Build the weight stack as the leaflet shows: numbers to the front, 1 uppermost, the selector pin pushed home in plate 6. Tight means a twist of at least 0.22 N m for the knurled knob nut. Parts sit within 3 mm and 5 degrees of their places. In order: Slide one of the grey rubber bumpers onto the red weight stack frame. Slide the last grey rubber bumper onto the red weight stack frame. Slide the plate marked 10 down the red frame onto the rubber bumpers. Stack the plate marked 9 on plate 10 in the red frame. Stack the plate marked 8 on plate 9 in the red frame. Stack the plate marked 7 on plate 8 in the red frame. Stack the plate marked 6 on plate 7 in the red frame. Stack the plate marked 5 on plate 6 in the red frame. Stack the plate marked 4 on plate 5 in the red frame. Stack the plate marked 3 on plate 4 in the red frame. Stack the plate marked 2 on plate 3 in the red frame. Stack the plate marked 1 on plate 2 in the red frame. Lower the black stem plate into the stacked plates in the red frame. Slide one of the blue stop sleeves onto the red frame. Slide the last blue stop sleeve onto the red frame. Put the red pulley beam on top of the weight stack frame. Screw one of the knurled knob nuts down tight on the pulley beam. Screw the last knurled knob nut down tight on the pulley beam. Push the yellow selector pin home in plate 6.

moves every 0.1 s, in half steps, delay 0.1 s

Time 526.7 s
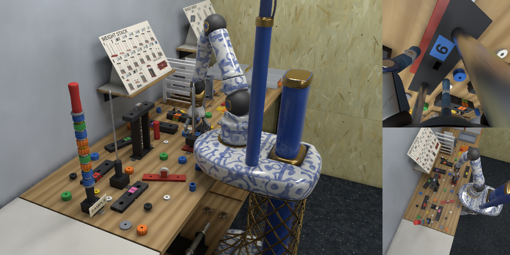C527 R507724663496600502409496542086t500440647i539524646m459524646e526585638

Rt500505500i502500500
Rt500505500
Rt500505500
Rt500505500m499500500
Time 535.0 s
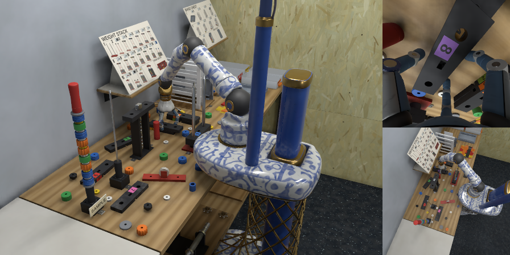C527 R467733697500600500540500592076t500450646i537523647m462523646e503612651

Rt500512500i490492500
R500500496t500499500i490491499
R500500496i493491499
Rt500510498i490489495m512492498
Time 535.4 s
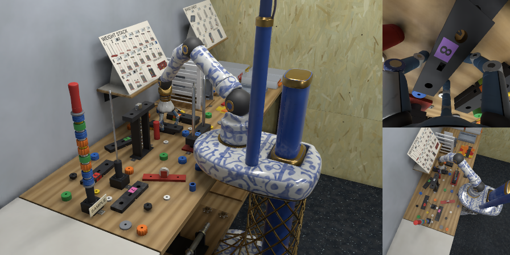C527 R467733696500600500540500592072t500456647i532523648m459525646e503612651

Rt500523495i480483490m524486494
R498500496t500529492i472478485m530482490
Ri476476487m522482492
Rt500530490i477475486m515481493
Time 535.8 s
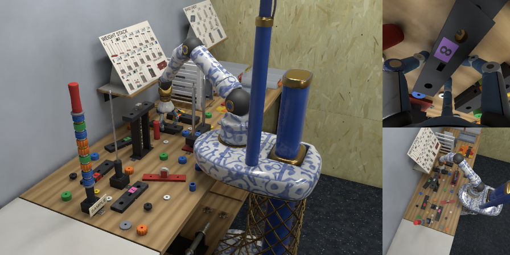C527 R467733696500600500540500592059t500458647i525523646m472522645e503612651

Rt500529491i478474486m510481494
Rm509480494
Ri480473487m509479494
hold
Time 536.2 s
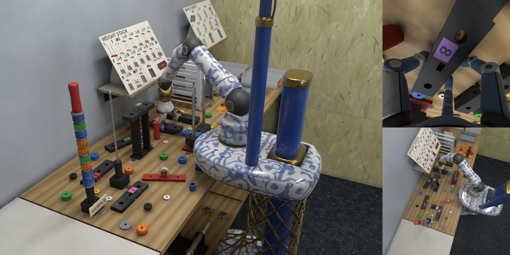C527 R467734696500600501540500592056t500457647i523522645m475521644e503612651

Ri483473488m508480495
hold
Ri484472488m508480495
hold
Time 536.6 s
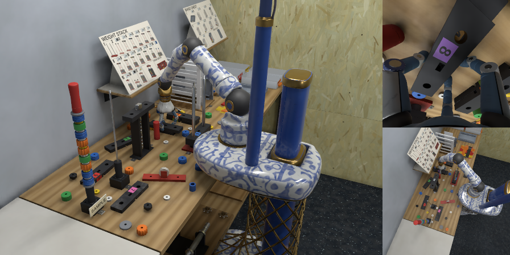C527 R467734696500600500540500592056t500456647i522521645m474520644e503612651

Ri486472489m506480495
hold
Ri487471488m505480495
hold
Ri488471489m504481495
hold
Ri489471489m503481495
hold
R500496498i490472490m503480496
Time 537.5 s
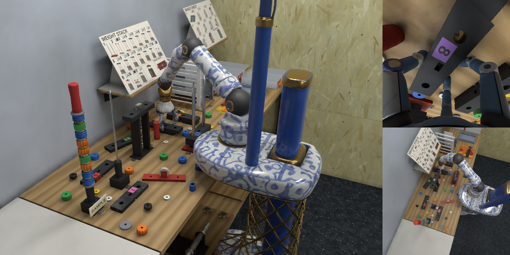C527 R467734696500600500540500592056t500455647i522519645m472517644e503612651

R500494498
R500492498
R500490498
R500488500
R500486500
R500484500
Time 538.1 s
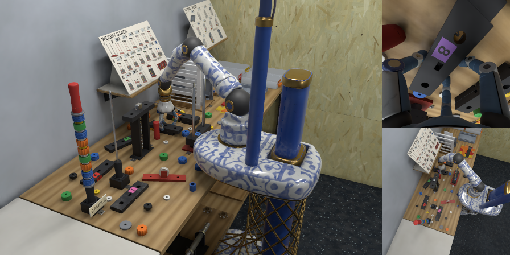C527 R467733696500600500540500592056t500454647i521519645m472517645e503612651

hold
R500486500
hold
hold
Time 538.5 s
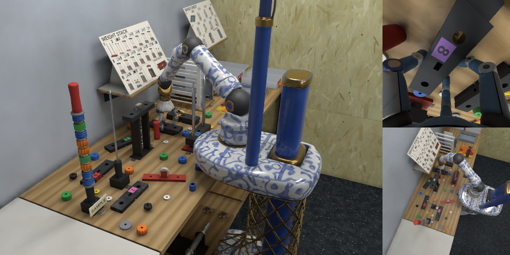C527 R467732696500600500540499592056t500453647i521519645m471516645e503611650

R502484498
hold
R502488500498502500500
hold
